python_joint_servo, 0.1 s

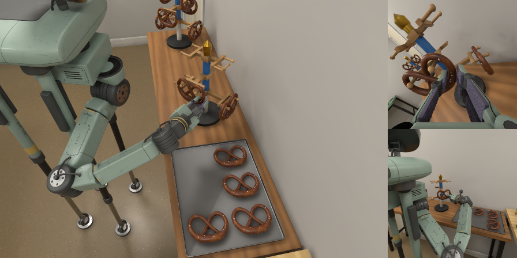R joints 107 69 -81 136 -39 53 -15, 563 9 183, 34 93 -15, 69 -35 -63, 20. Torso joints 603. Base. Camera 636 -739 871, -8 66 -74, 99 12 0
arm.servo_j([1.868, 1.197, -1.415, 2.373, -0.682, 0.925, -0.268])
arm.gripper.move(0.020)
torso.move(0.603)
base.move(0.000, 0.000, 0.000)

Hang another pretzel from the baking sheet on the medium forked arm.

arm.servo_j([1.871, 1.190, -1.434, 2.377, -0.696, 0.919, -0.273])
arm.gripper.move(0.016)
